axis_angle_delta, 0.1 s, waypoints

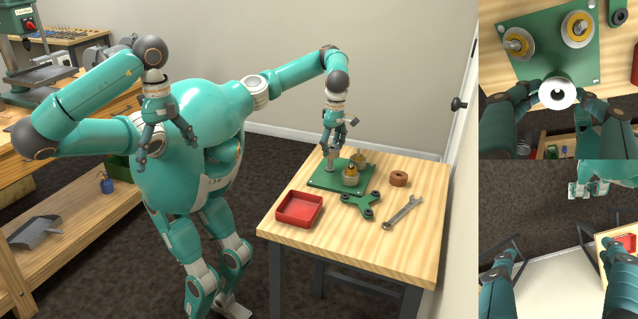R 281 -299 1161, 0 0 -100, 0 100 0, 126, tips 0 -75 146, 12 74 147, -12 74 147. L 380 285 955, -2 1 -100, -1 -100 -1, 47, tips 0 32 145, 12 -32 147, -12 -31 146. Base. Camera 957 -749 1591, -61 62 -50, 73 68 -5

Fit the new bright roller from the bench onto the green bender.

right position: -0.1 -0.1 0.0; rotation: -0.75 0.65 -0.12 0.1
left position: 0.1 0.0 -0.6; rotation: -0.59 -0.59 -0.55 0.5; gripper: 3.2; thumb: 0.0 -2.7 -0.9; index: 0.0 2.2 -0.5; middle: 0.0 2.1 -0.5
base: 0.0 0.0 0.0
